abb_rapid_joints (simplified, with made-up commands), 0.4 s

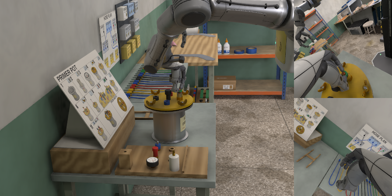R joints 70 95 -71 114 -105 52 -136, 562 -372 302, 0 0 -100, 100 1 0, 44, tips 14 20 134, 26 81 135, 7 81 136, -11 44 71. L joints 96 50 -118 100 -25 35 89, 514 42 204, -2 -2 -100, 33 94 -3, 5, tips 17 -36 123, 19 -67 123, 7 -47 75, -11 -44 67. Torso joints 812. Base. Camera 365 1463 687, 18 -92 -34, -98 -17 -6
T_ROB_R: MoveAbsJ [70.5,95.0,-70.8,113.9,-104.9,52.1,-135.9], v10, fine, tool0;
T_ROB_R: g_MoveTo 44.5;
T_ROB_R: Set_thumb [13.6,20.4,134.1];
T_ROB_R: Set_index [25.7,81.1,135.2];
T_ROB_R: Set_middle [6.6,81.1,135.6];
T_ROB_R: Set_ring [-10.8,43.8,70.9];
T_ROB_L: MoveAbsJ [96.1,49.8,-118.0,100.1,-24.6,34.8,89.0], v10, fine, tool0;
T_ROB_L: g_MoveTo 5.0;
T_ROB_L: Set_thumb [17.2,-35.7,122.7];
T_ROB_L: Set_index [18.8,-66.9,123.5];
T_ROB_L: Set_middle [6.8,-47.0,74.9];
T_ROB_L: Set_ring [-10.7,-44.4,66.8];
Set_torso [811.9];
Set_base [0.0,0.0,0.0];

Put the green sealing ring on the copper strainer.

T_ROB_R: Set_thumb [13.8,20.6,134.1];
T_ROB_R: Set_index [25.6,81.4,135.1];
T_ROB_R: Set_middle [6.6,81.2,135.6];
T_ROB_R: Set_ring [-10.8,43.7,70.6];
T_ROB_L: MoveAbsJ [95.6,49.5,-118.0,99.8,-24.7,34.4,88.7], v20, fine, tool0;
T_ROB_L: g_MoveTo 0.0;
T_ROB_L: Set_thumb [16.1,-38.4,121.5];
T_ROB_L: Set_index [18.7,-64.1,122.5];
T_ROB_L: Set_middle [6.7,-47.1,75.7];
T_ROB_L: Set_ring [-10.7,-43.9,67.0];
Set_base [0.1,0.0,0.0];
